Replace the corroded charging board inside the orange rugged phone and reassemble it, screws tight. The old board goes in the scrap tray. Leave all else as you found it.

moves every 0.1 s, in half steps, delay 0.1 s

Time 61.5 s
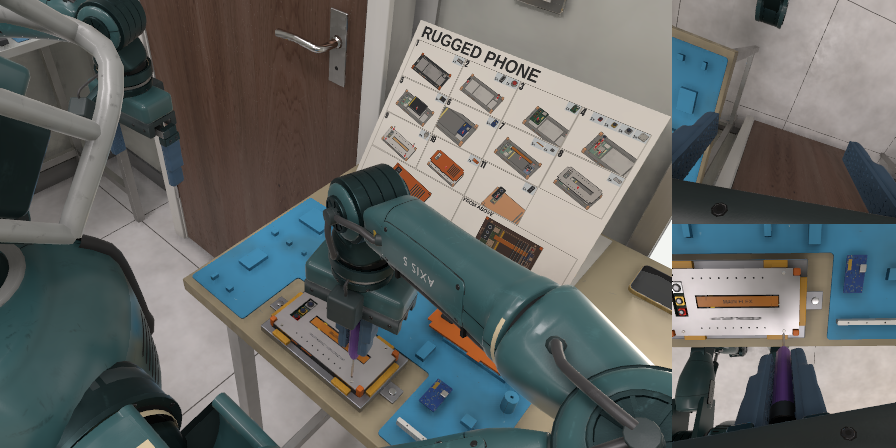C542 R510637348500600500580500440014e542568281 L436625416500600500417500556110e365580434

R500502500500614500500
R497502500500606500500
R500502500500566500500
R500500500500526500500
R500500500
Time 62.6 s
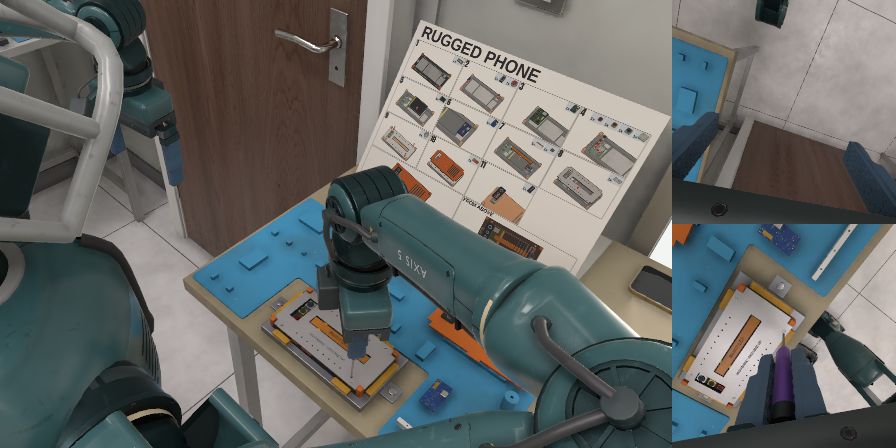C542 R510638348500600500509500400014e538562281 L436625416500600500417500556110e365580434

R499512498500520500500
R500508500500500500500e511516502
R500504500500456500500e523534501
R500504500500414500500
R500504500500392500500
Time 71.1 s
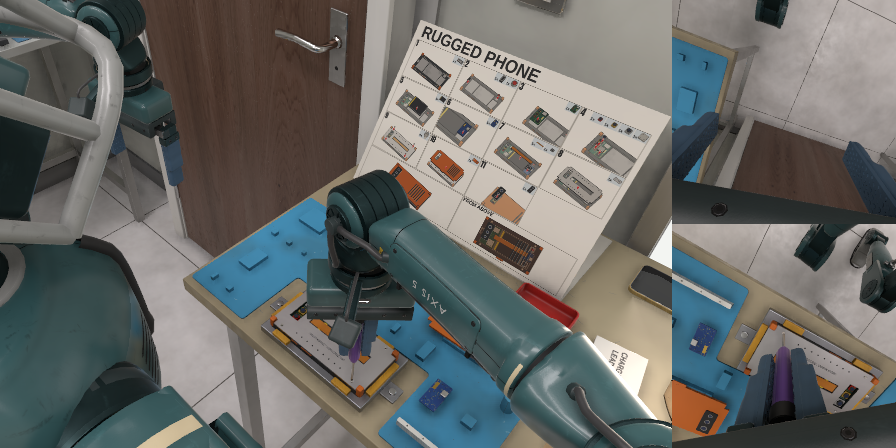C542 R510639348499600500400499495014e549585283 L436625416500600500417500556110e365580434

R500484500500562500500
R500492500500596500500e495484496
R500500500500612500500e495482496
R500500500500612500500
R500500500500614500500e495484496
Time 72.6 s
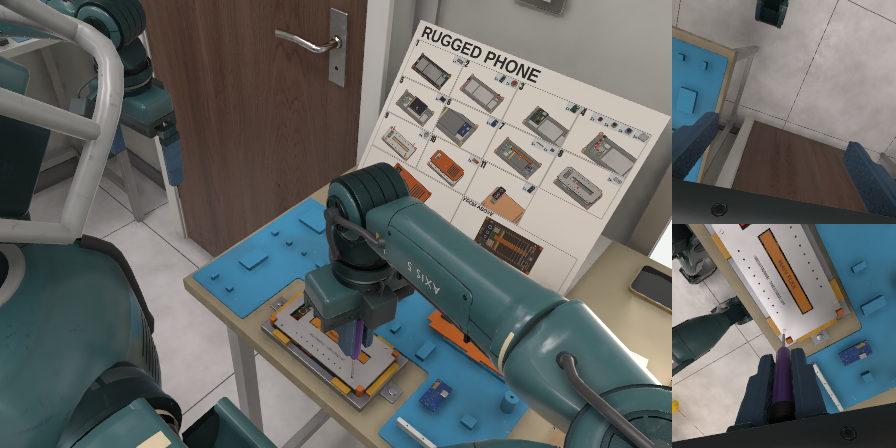C542 R510637347499600499587501548014e544573281 L436625416500600500417500556110e365580434

R500500500500616500500
R500498500500612500500e484474499
R500500500500612500500
R500500500500614500500
R500502500500616500500e483472500
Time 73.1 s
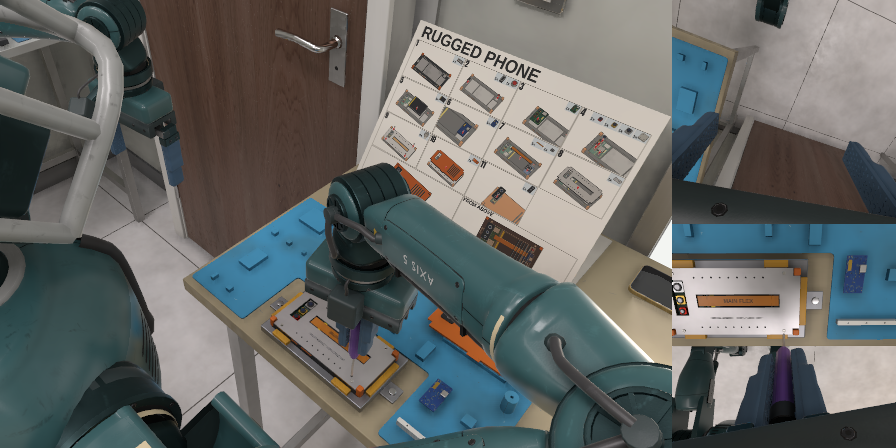C542 R510637348499600500587500450014e541567281 L436625416500600500417500556110e365580434

R500502500500614500500
R500502500500608500500
R500502500500570500500
R500500500
hold
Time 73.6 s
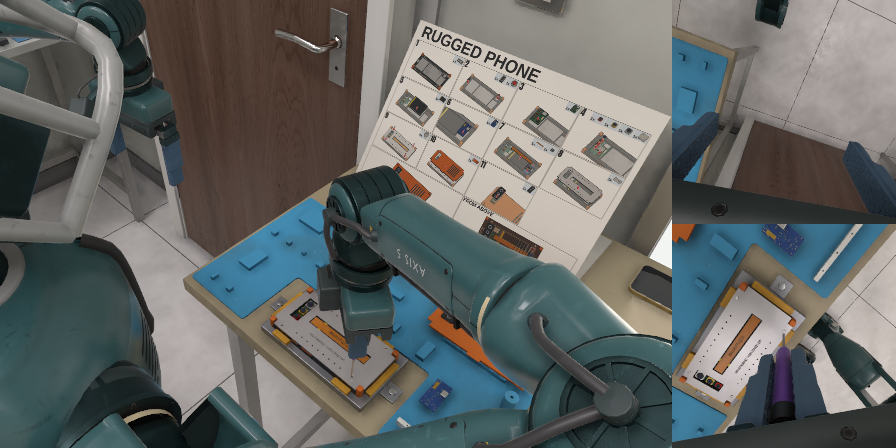C542 R510638348500600500511500401014e537561280 L436625416500600500417500556110e365580434

R500500500500500500500
R500500500
R500500500500502500500
R500506500500510500500e504506502
R500512500500516500500e511516505
R500514500498512501500e511516505
R500510500500498500500
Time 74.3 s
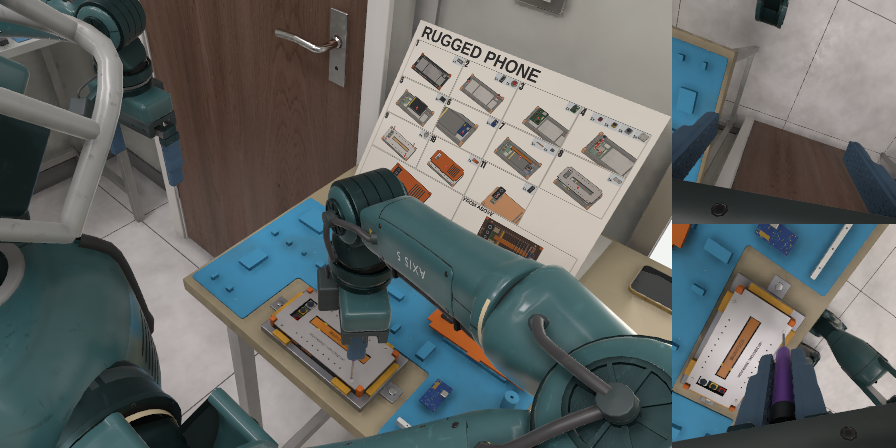C542 R510639348500600500504500400014e538562281 L436625416500600500417500556110e365580434

R500506500500458500500
R500506500500416500500
R500506500500394500500
R500506500500388500500e514522502
R500506500500388500500
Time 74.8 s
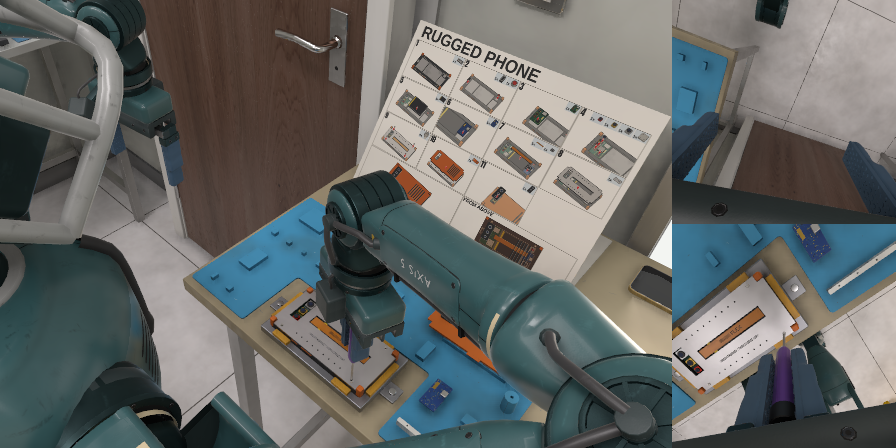C542 R510639348500600500541500409014e541567281 L436625416500600500417500556110e365580434

R500506500500388500500
R500506500500388500500e511522502
R500506500500388500500
R502506499500388500500
R502506499500388500500e510520500
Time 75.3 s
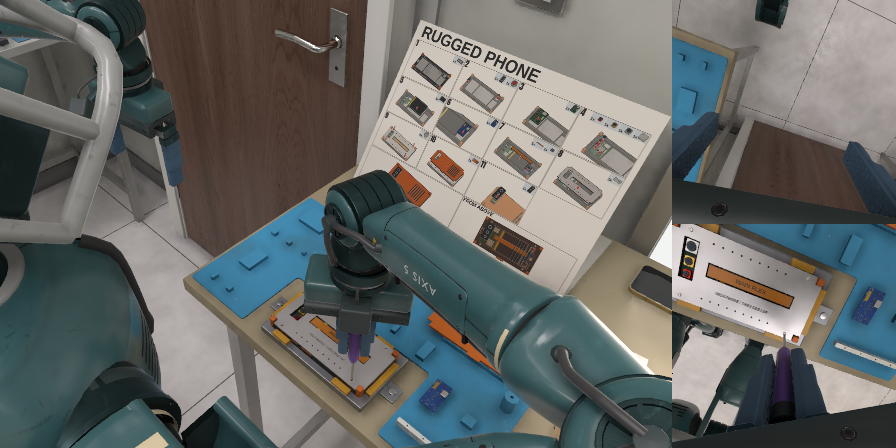C542 R510639348500600500600500495014e544572282 L436625416500600500417500556110e365580434

R502506499500388500500
R500506500500388500500
R500506500500388500500e507518502
R500506500500388500500
R500504500499390498500
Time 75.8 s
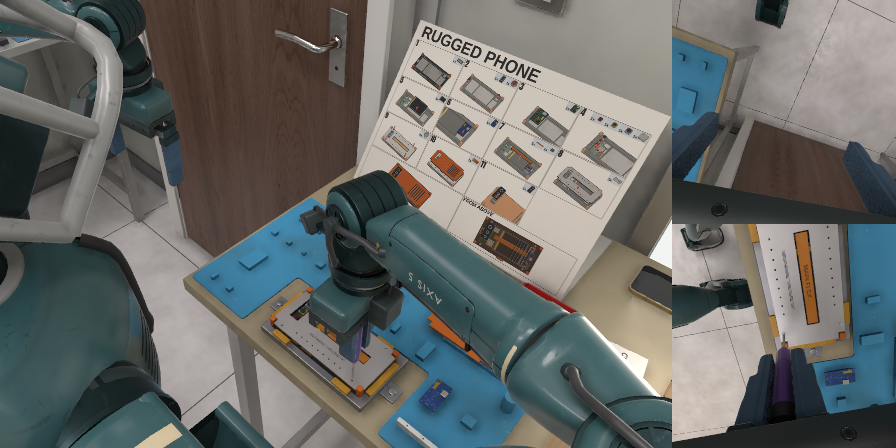C542 R510639348500600500557500582014e547577282 L436625416500600500417500556110e365580434

R502506499500390500500e504516505
R502506499500388500500
R502506499500388500500
R500506500500390500500e505514504
R501506502500388500500
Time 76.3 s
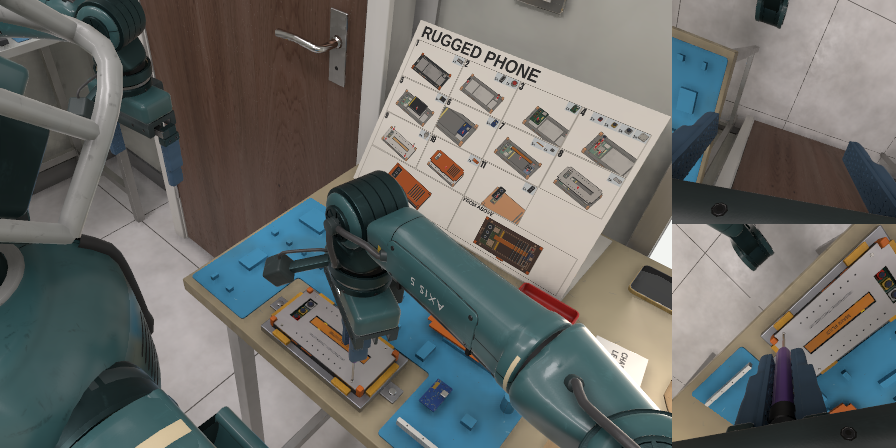C542 R510639348500600500471500596014e548582282 L436625416500600500417500556110e365580434

R501506502500388500500
R500504500500388500500e504516505
R500504500500388500500
R500504500500398500500
R500494500500448500500
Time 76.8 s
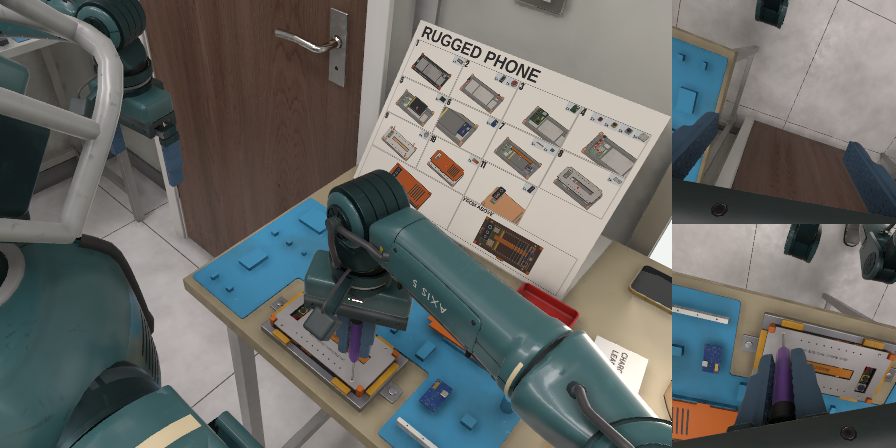C542 R510639348499600500402499518014e549585283 L436625416500600500417500556110e365580434

R500484500500508500500e496486498
R500484500502562499500e494478495
R500492500500596500500e495482496
R500500500500610500500e495484496
R500500500500614500500
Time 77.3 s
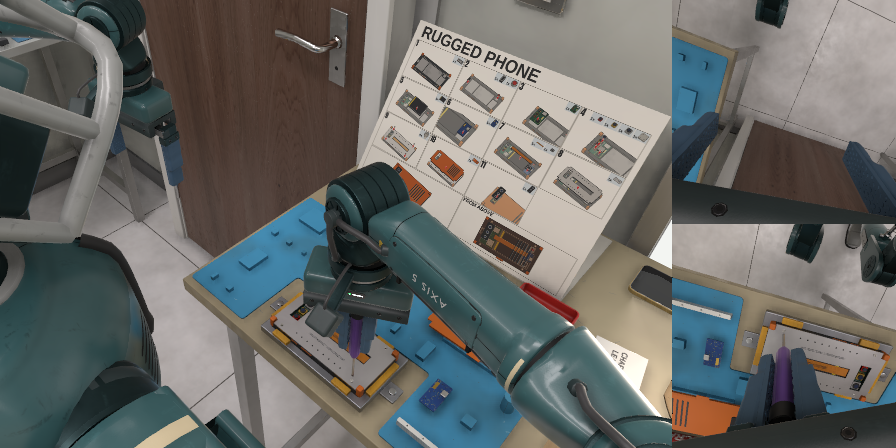C542 R510637347500600500406500534014e549583283 L436625416500600500417500556110e365580434

R500500500500614500500
R500500500501614502500e494482495
R500500500501616502500
R500500500500614500500
R500500500500614500500e492482499
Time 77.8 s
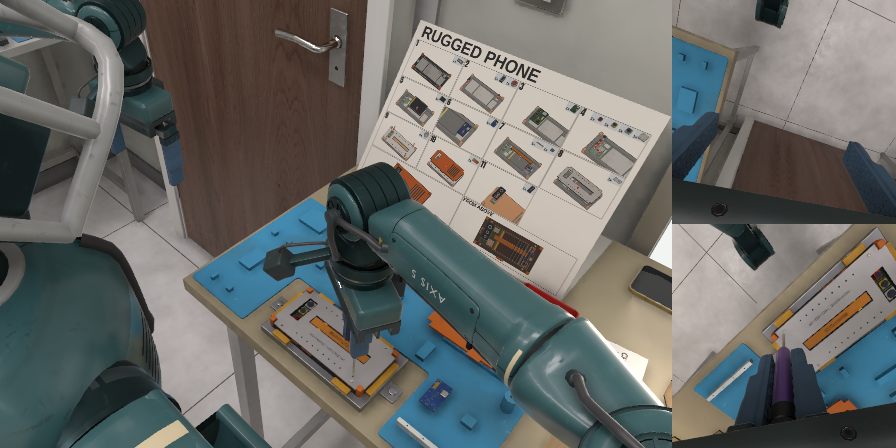C542 R510637348500600500481500598014e547579282 L436625416500600500417500556110e365580434

R500500500500614500500
R500500500500616500500
R500500500500614500500e490478497
R500498500500614500500
R500500500500614500500
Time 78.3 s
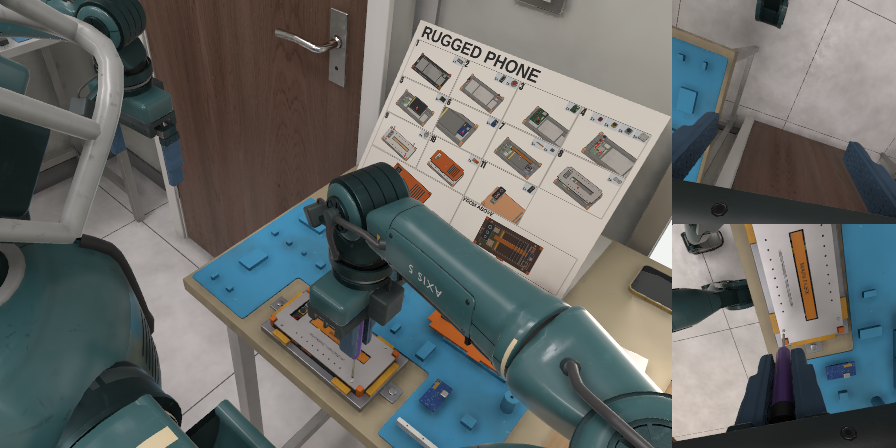C542 R511637348500600500576500566014e545574281 L436625416500600500417500556110e365580434

R500500500500614500500e489478498
R500500500500614500500
R500498500500614500500
R500500500500614500500e486476498
R500502500500612500500
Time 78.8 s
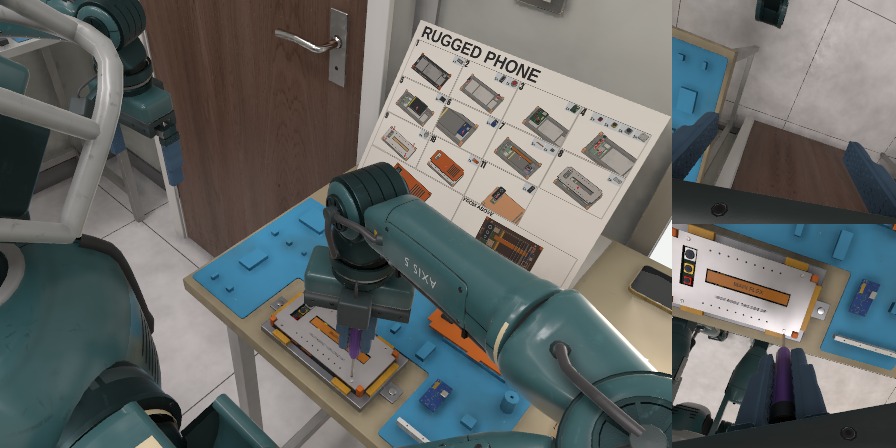C542 R510637348500600500595500468014e543569281 L436625416500600500417500556110e365580434

R500502500500614500500
R499502498500614500500e482472499
R499502498500606500500
R500500500500568500500
R500500500500528500500
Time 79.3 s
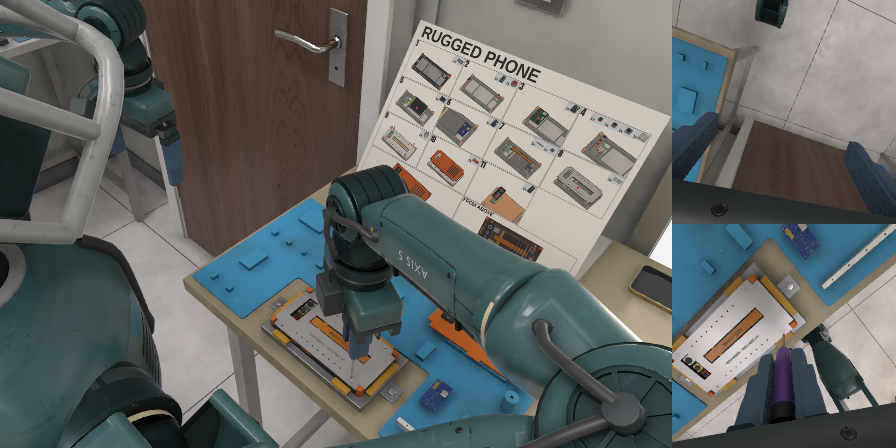C542 R510638347500600500523500403014e538562280 L436625416500600500417500556110e365580434

hold
hold
R501506502500504500500
R503512500500510500500
R502514499
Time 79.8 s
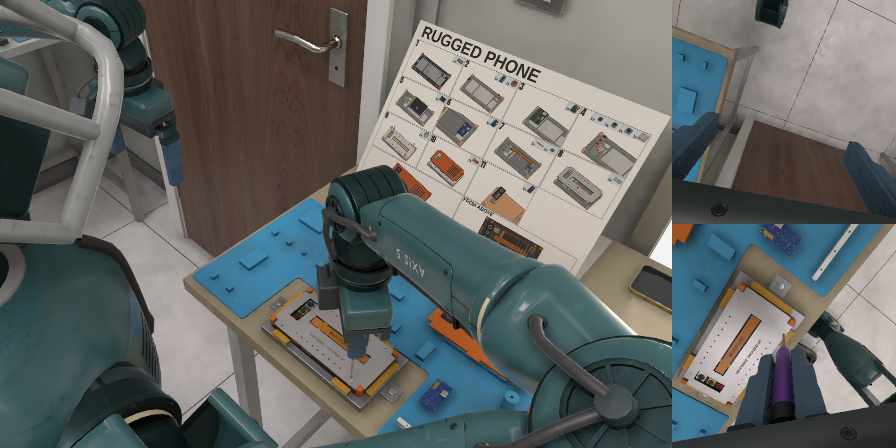C542 R510638348500600500509500400014e538562281 L436625416500600500417500556110e365580434

R500510500500496500500
R500506500500456500500
R500506500500412500500e514520502
R500506500500390500500
R500506500500384500500
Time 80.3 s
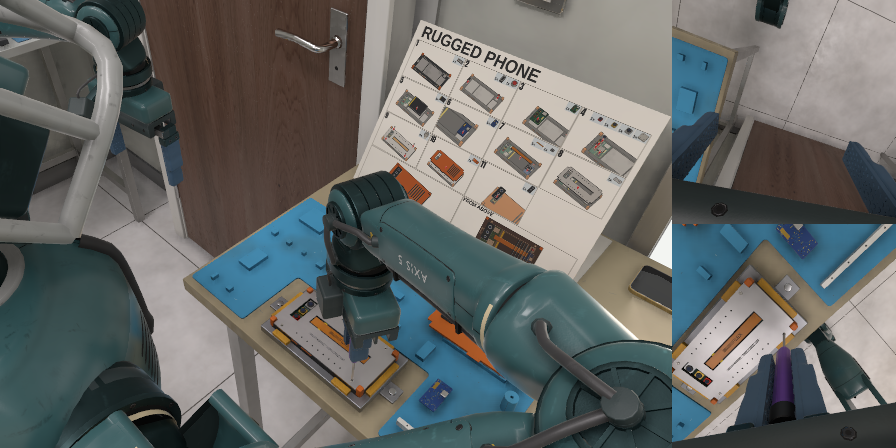C542 R511639348500600500536500407014e539564281 L436625416500600500417500556110e365580434

R500506500500384500500e514526502
R500506500498384501500
R500506500500384500500
R502506499500384500500e513524501
R502506499500384500500
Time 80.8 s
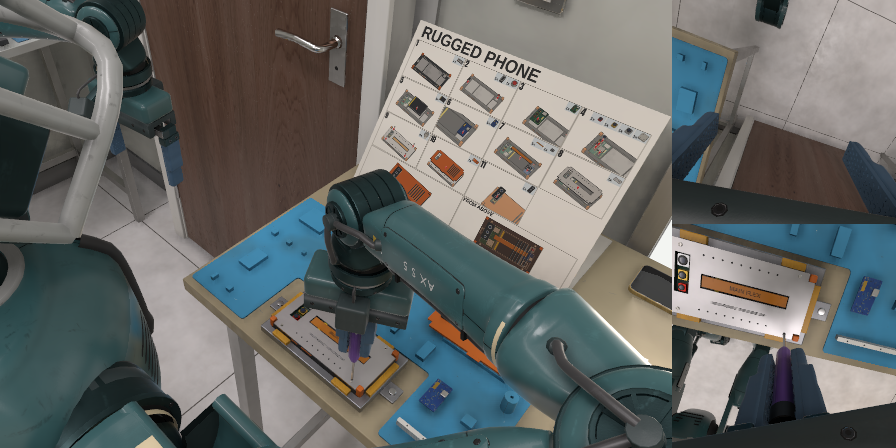C542 R510639348500600500599500483014e543570282 L436625416500600500417500556110e365580434

R500506500500386500500
R502506499500384500500e508520501
R502506499500386500500
R502506499499386498500
R502506499499384498500e508518504
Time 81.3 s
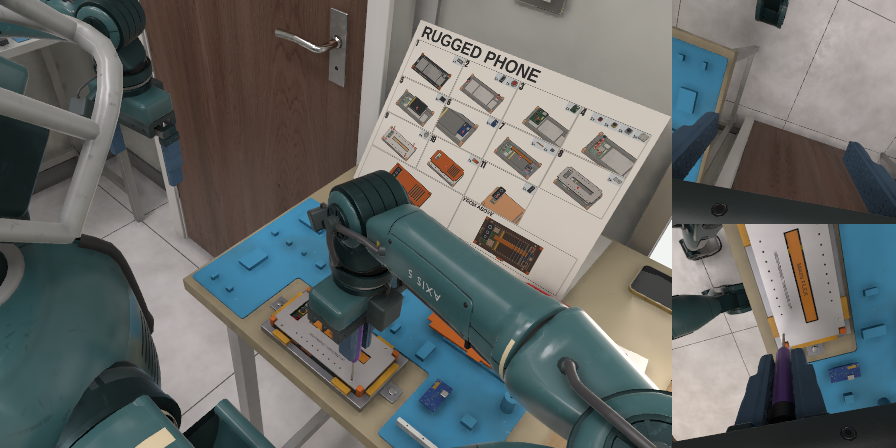C542 R510639348499600500564500577014e546575282 L436625416500600500417500556110e365580434

R502506499499384498500
R502506499500384500500
R502506499500386500500e507520502
R500506500500386500500
R500506500499384498500e507514502
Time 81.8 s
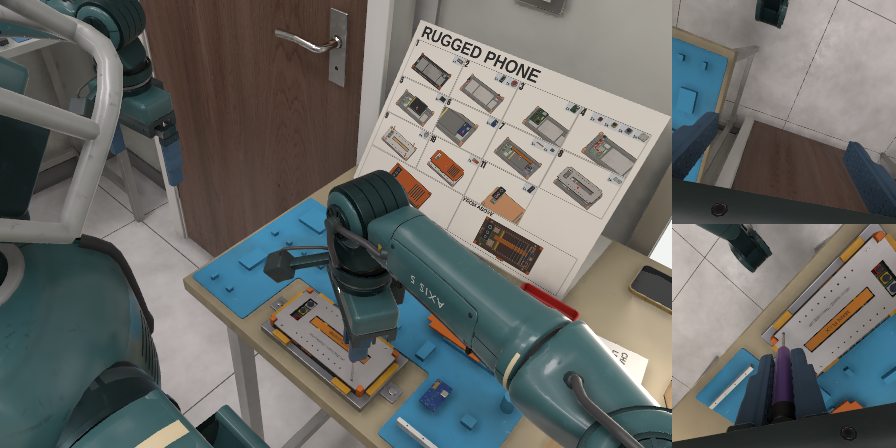C542 R510639348499600500467500594014e548580282 L436625416500600500417500556110e365580434

R500506500500384500500
R502506499500384500500e504516502
R502504499500394500500
R500494500500446500500
R500484500500506500500
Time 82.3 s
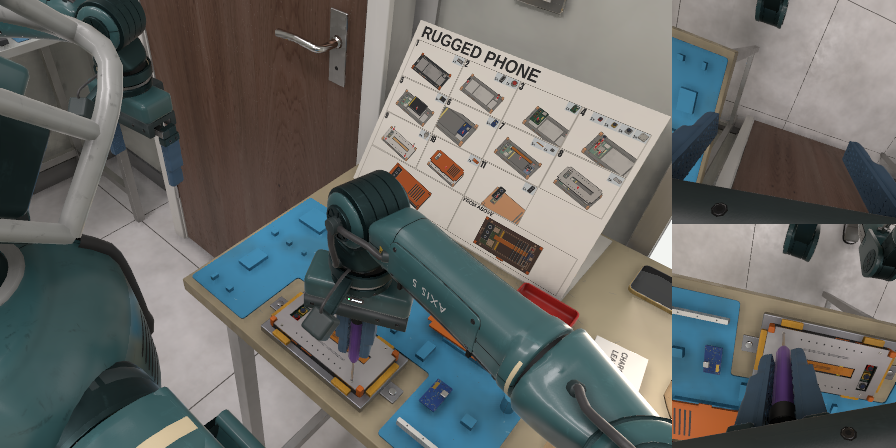C542 R510639348499600500402499521014e549584283 L436625416500600500417500556110e365580434

R500484500500558500500
R501492502500590500500e493480498
R501500502500602500500e493478498
R500500500500604500500
R500500500500604500500
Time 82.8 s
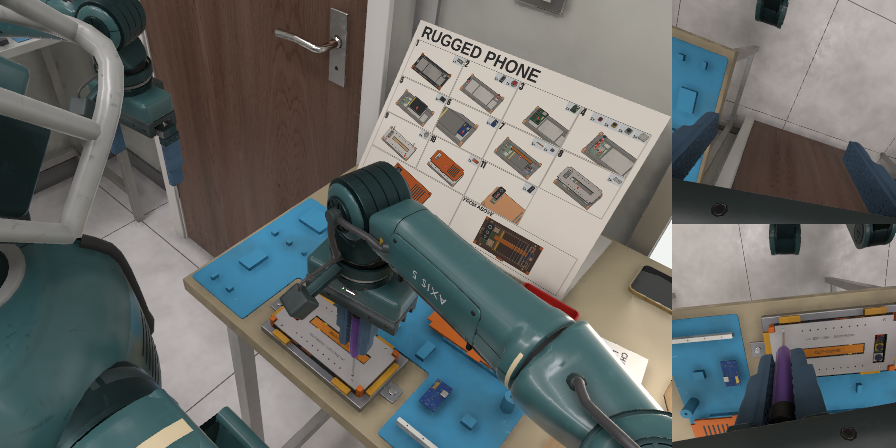C542 R511637348500600500425500566014e548581282 L436625416500600500417500556110e365580434

R500500500500606500500e494482495
R500500500500606500500
R500500500500606500500
R500500500501604502500e492482496
R500500500501604502500
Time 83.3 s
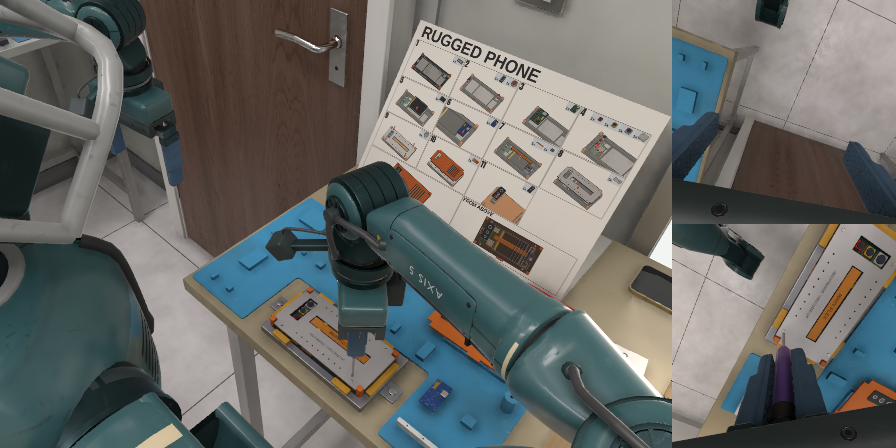C542 R511637348500600500510500599014e546577282 L436625416500600500417500556110e365580434

R500500500500604500500
R500500500500606500500e490480500
R500500500500604500500
R500500500500606500500
R502502499500606500500e489480498
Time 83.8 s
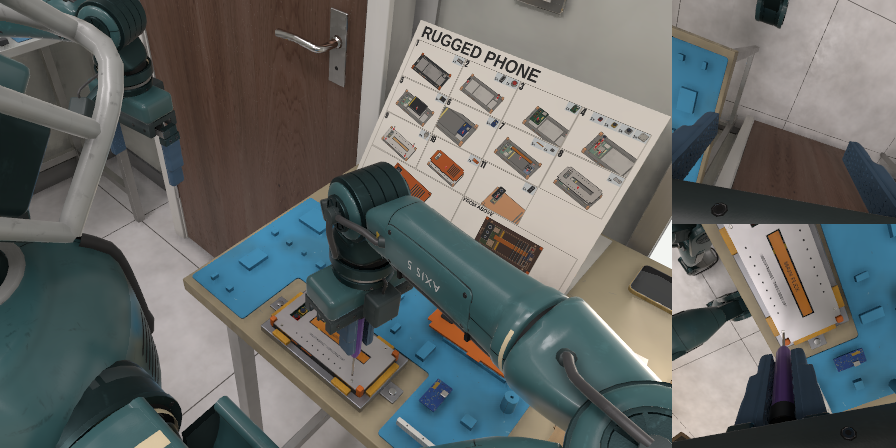C542 R511637348500600500582500557014e544572281 L436625416500600500417500556110e365580434

R502502499500598500500
R500500500500562500500
R498500501500522500500
R500500500500504500500
hold
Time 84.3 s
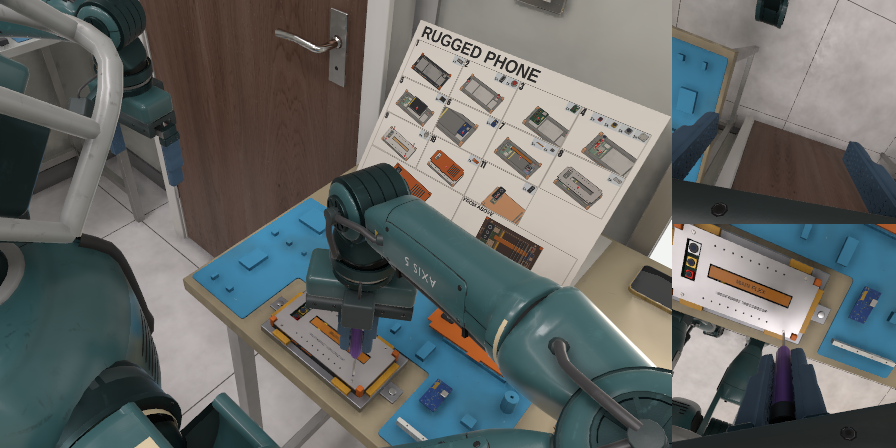C542 R511637348500600500599500485014e542568281 L436625416500600500417500556110e365580434

R500502500
R499506498
R499512498
R499512498
R500510500500494500500
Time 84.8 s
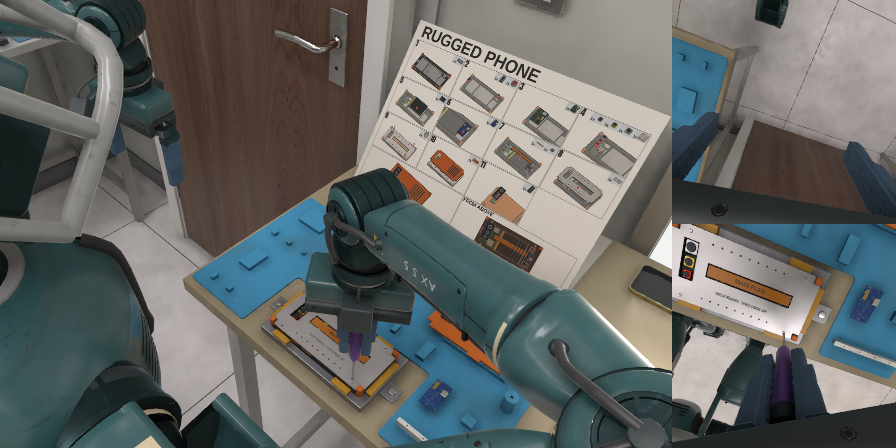C542 R511639347500600500599500484014e543569281 L436625416500600500417500556110e365580434

R500506500500456500500
R500506500500414500500e507514502
R500506500500392500500
R500506500500390500500
R500506500500388500500e510522503
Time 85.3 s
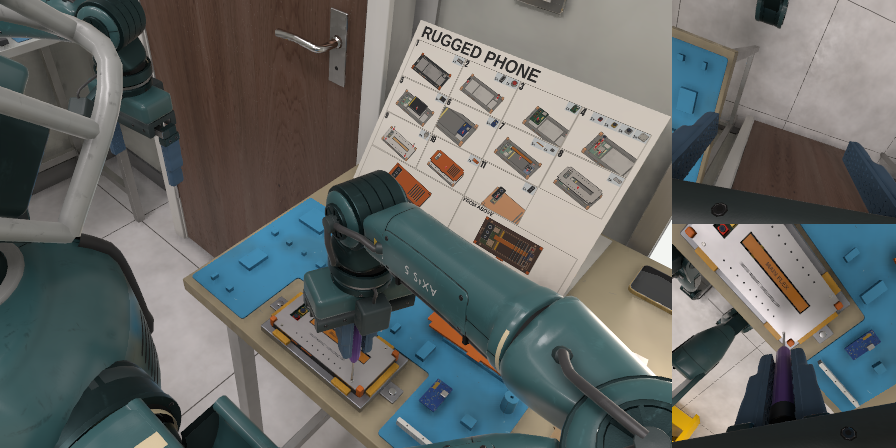C542 R510639348500600500594500534014e544571282 L436625416500600500417500556110e365580434

R500506500500388500500
R500506500500388500500
R500506500500390500500e507518502
R500506500498388501500
R500506500500388500500
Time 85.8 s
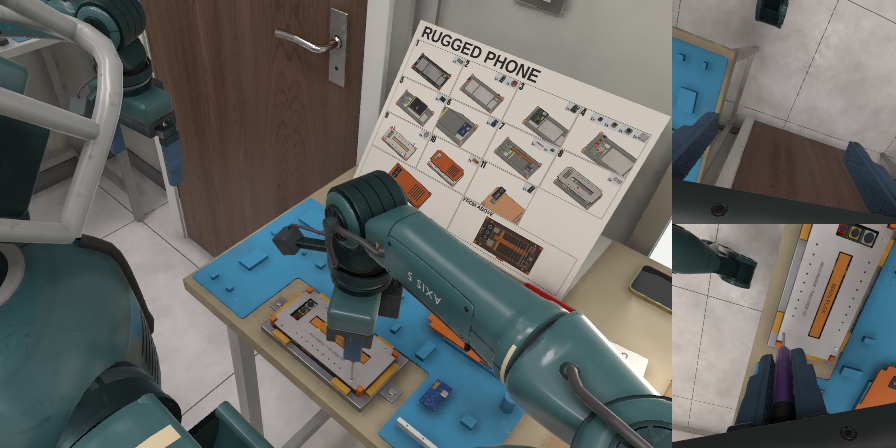C542 R510639348500600500522500597014e546577282 L436625416500600500417500556110e365580434

R500506500500388500500e507518502
R500506500500390500500
R501506502500388500500
R501506502500388500500e507516502
R500506500500388500500
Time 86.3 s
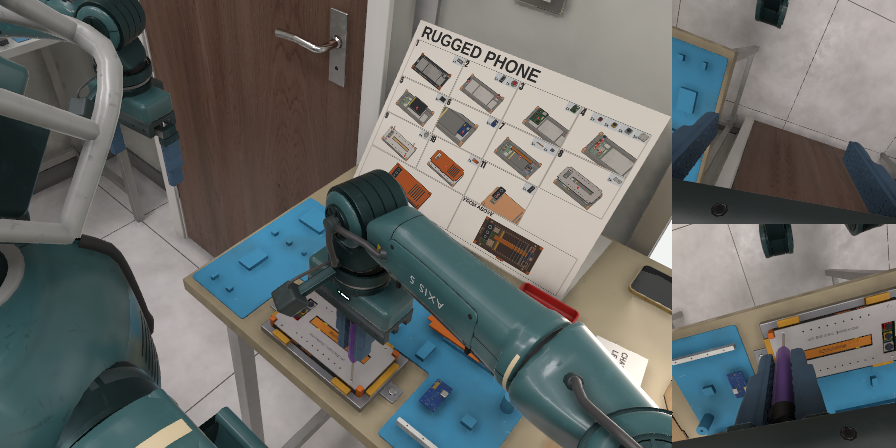C542 R510639348500600500423500563014e548581283 L436625416500600500417500556110e365580434

R500504500500398500500
R500494500500448500500
R502484499500500500500
R500484500500516500500
hold
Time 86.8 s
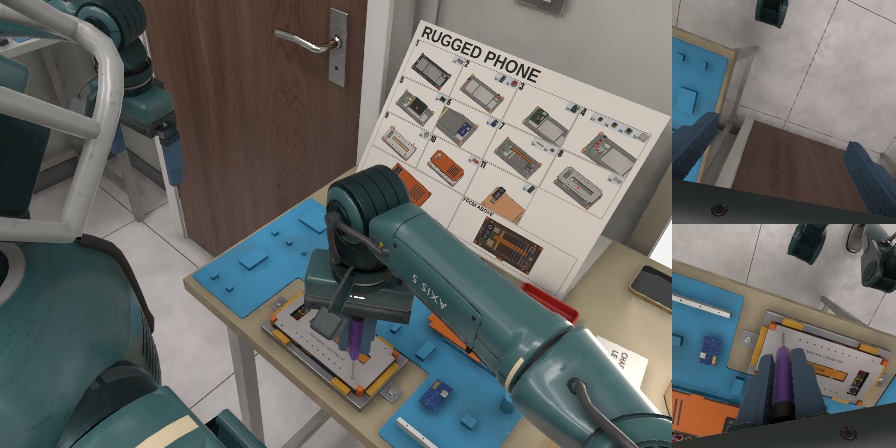C542 R510637348500600500402500521014e549583283 L436625416500600500417500556110e365580434

hold
hold
R478500521500514500500e494482529
R455500540500528500500e489470560
R443500551500534500500e483468579
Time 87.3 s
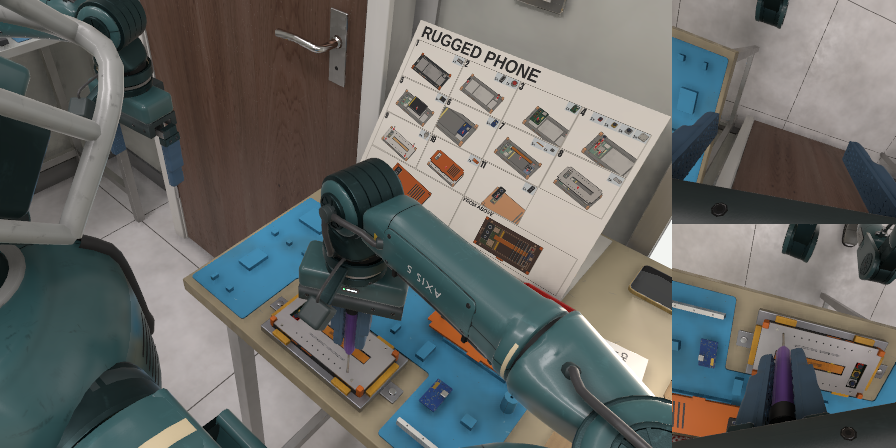C542 R509637349499600500403499526014e548581285 L436625416500600500417500556110e365580434

R443500554500536500500e482472580
R445502553500536500500e476474579
R445502553501536502500e471476573
R443502551503536500500
R450500547502540499500
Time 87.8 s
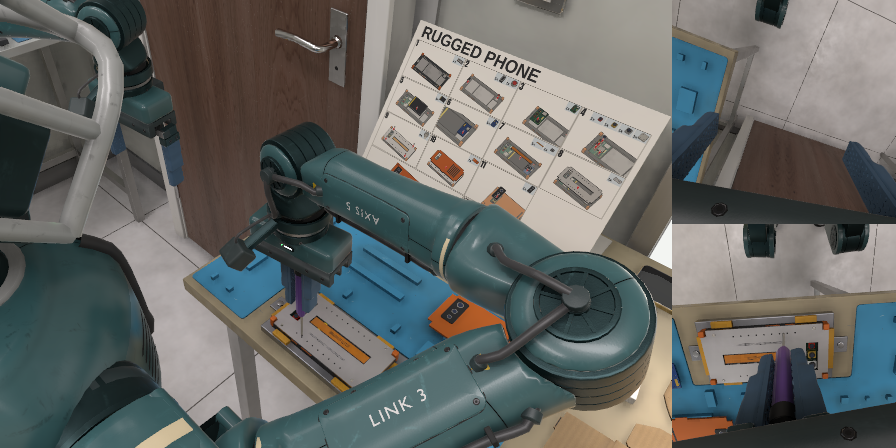C542 R493637365500600499419500559014e542574306 L436625416500600500417500556110e365580434

R468500528500564500500
R488500511501590502500e481474509
R498500501501604502500e484468492
R502500499500608500500
R502500499500610500500
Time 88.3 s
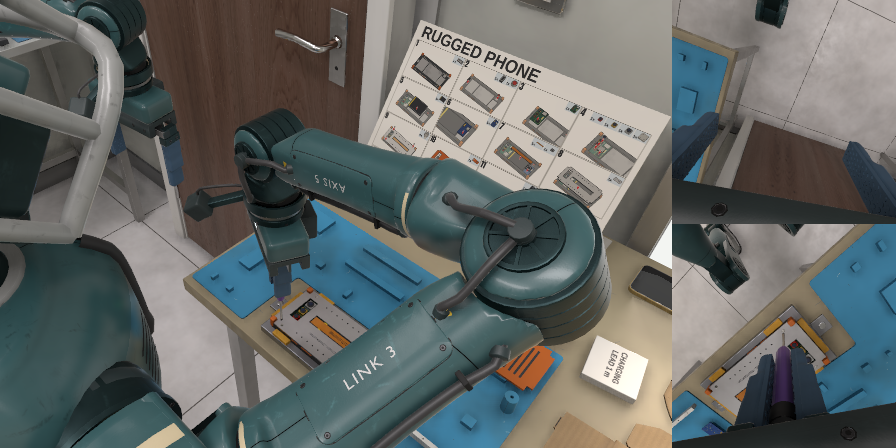C542 R487638370500600499478501597014e536567315 L436625416500600500417500556110e365580434

R500500500500610500500e481468491
R499500498500608500500
R500500500500608500500e474464492
R500500500500608500500
R500498500500608500500
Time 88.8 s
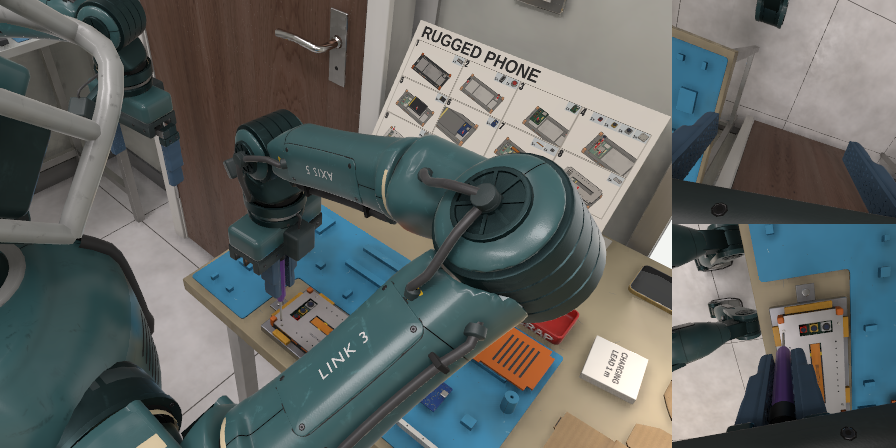C542 R487638370500600499570501572014e530559313 L436625416500600500417500556110e365580434

R500498500502608499500e468462494
R500500500502608499500
R499500498500608500500e459462495
R500500500500610500500
R500498500500610500500
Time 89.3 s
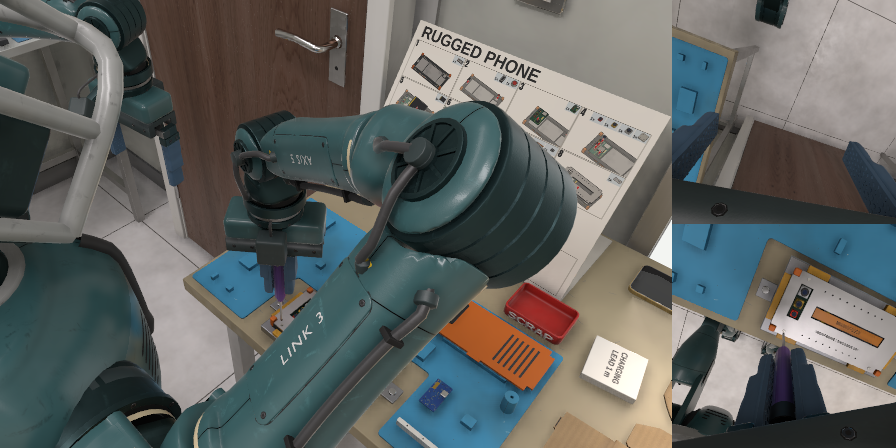C542 R487638369500600500598500481014e521549311 L436625416500600500417500556110e365580434

R500500500500610500500
R500500500500608500500e469478498
R500500500500606500500e486492498
R500500500500608500500e499500498
R500502500500608500500e503502500
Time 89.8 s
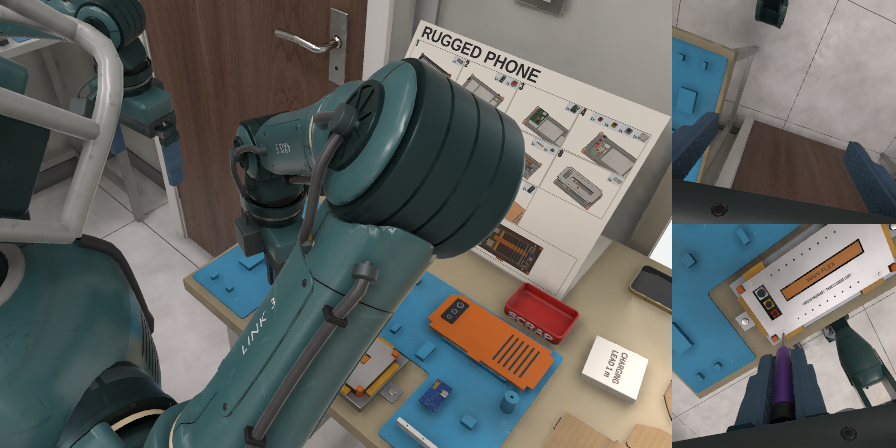C542 R487638369500600500546500411014e513543311 L436625416500600500417500556110e365580434

R500502500500608500500e501500502
R499502498500602500500e490494500
R499500498500566500500
R500500500
R500500500500504500500
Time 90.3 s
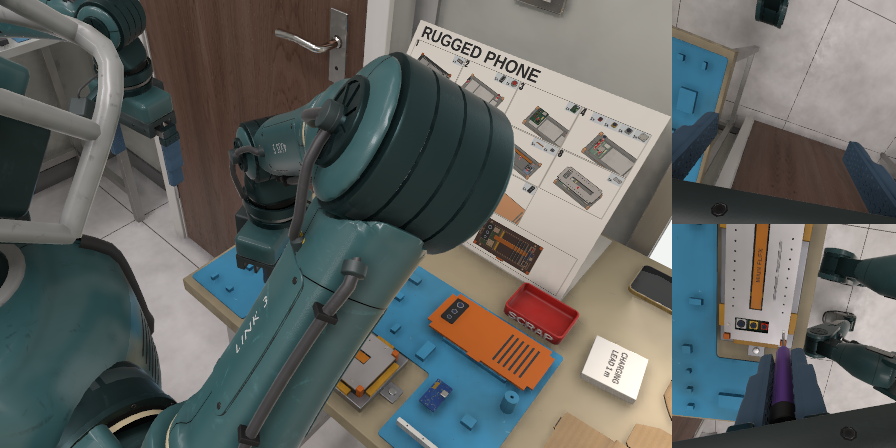C542 R487638369500600500463500407014e511542311 L436625416500600500417500556110e365580434

hold
hold
R500500500500462500500
R500500500500422500500
R500500500500404500500
R500500500500406500500
